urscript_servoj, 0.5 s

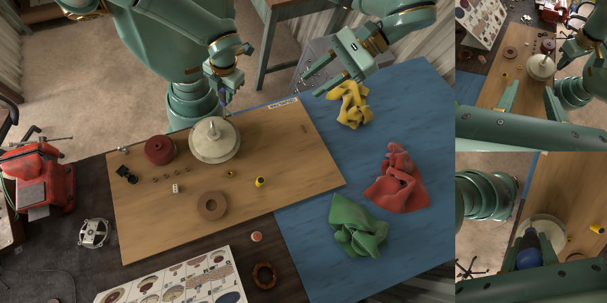R joints 142 -10 -126 105 149 -55 154, 364 56 217, 0 1 -100, 85 53 0, 29. L joints 84 57 -51 92 155 -109 -16, 501 238 359, -1 -71 -70, -100 1 0, 45. Torso joints 293. Base. Camera 770 -78 801, -36 13 -93, 34 94 0
servoj([2.4749, -0.1659, -2.1975, 1.8305, 2.5992, -0.9565, 2.6925]) # right
rq_move(188) # right
servoj([1.4712, 0.9965, -0.8912, 1.6067, 2.7137, -1.9073, -0.2747]) # left
rq_move(150) # left
set_torso([0.293])
set_base([0.000, 0.000, 0.0000])

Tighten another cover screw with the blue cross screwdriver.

servoj([2.3100, -0.0667, -2.0287, 1.8270, 2.4281, -1.2070, 2.0979]) # right
rq_move(211) # right
servoj([1.4709, 0.9968, -0.8911, 1.6076, 2.7135, -1.9067, -0.2748]) # left
set_base([0.000, 0.000, 0.0001])
